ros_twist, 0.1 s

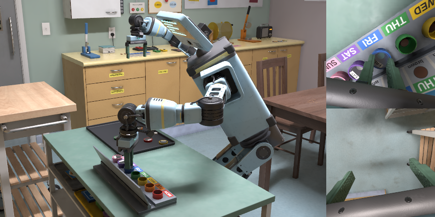R 522 -344 334, 1 0 -100, 76 65 1, 110. L 439 591 56, 1 1 -100, 18 98 1, 24. Base. Camera 223 1935 702, 6 -95 -29, -100 -6 0

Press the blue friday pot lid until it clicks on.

right_twist: {linear: {x: 0.000, y: 0.000, z: 0.000}, angular: {x: 0.00, y: 0.00, z: 0.00}}
right_gripper: {position: 0.110}
left_twist: {linear: {x: 0.003, y: -0.007, z: 0.094}, angular: {x: 0.00, y: 0.00, z: 0.00}}
left_gripper: {position: 0.024}
cmd_vel: {linear: {x: 0.000, y: 0.000}, angular: {z: 0.00}}
